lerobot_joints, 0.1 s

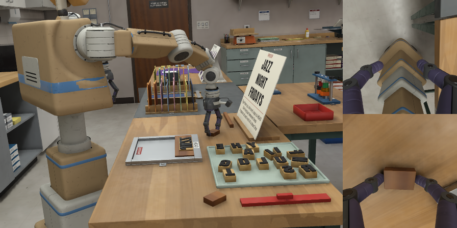R joints 88 3 -128 37 -63 27 -65, 517 -230 17, 0 0 -100, -96 -28 0, 49, tips 0 -34 146, 0 32 146. L joints 116 46 -122 132 -70 3 -53, 299 300 117, 0 1 -100, 71 -70 0, 56, tips 0 37 146, 0 -36 147. Torso joints 503. Base. Camera -464 -1304 467, 57 79 -25, 80 -59 -6
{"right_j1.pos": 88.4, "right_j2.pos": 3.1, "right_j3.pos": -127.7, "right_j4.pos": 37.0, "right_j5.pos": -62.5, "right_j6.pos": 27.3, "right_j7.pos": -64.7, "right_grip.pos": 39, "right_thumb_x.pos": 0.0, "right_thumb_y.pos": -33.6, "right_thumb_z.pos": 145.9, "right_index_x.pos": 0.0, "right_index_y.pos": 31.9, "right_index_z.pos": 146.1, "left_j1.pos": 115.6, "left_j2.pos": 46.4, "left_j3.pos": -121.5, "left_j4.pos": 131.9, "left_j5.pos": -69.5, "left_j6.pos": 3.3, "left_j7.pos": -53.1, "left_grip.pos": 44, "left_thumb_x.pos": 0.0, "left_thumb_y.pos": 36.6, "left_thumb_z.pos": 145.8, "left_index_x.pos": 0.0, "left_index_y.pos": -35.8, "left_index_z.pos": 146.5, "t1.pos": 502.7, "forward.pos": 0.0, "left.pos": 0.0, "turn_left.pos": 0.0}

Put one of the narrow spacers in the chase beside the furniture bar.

{"right_j1.pos": 88.4, "right_j2.pos": 3.1, "right_j3.pos": -127.7, "right_j4.pos": 37.0, "right_j5.pos": -62.6, "right_j6.pos": 27.3, "right_j7.pos": -64.7, "right_grip.pos": 25, "right_thumb_x.pos": 0.0, "right_thumb_y.pos": -24.7, "right_thumb_z.pos": 144.1, "right_index_x.pos": 0.0, "right_index_y.pos": 18.1, "right_index_z.pos": 143.6, "left_j1.pos": 115.6, "left_j2.pos": 46.4, "left_j3.pos": -121.5, "left_j4.pos": 131.9, "left_j5.pos": -69.5, "left_j6.pos": 3.3, "left_j7.pos": -53.1, "left_grip.pos": 44, "left_thumb_x.pos": 0.0, "left_thumb_y.pos": 36.5, "left_thumb_z.pos": 146.2, "left_index_x.pos": 0.0, "left_index_y.pos": -36.2, "left_index_z.pos": 146.6, "t1.pos": 502.7, "forward.pos": 0.0, "left.pos": 0.0, "turn_left.pos": 0.0}
